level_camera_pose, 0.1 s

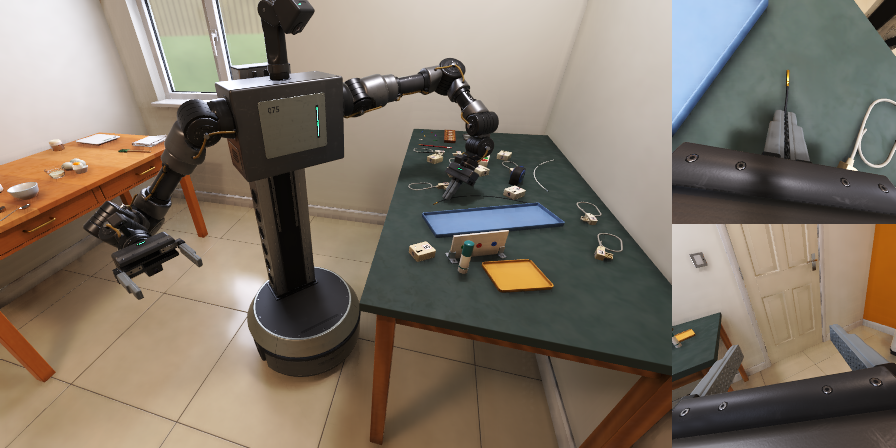R -347 415 464, 77 7 -63, -63 -3 -77, 110. L 403 572 1046, -49 84 -24, -43 0 90, 3. Base. Camera 588, -2 55 84, 100 3 0
R413604366577507437437497423110 L601643512451584476457500590003 B500500500

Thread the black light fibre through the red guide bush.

L600634510454584470445500584006
